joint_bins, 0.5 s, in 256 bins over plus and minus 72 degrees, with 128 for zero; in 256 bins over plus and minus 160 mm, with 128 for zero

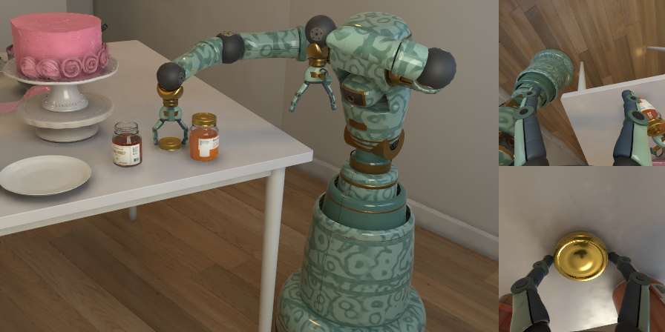R joints 100 35 -94 56 -88 85 55, 549 -240 773, 0 0 -100, -82 57 0, 58, tips 0 -36 97, 0 33 97. L joints 122 38 -89 101 -71 100 35, 413 103 937, 0 0 -100, 87 -49 0, 83, tips 0 50 96, 0 -49 97. Torso joints 210. Camera 1499 995 1438, -64 -64 -42, -72 69 5

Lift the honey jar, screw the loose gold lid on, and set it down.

129 130 128 132 128 129 131 112 128 143 126 128 108 122 128 128 128 128 128 128 128 255 128 128 128 128 128 128 128
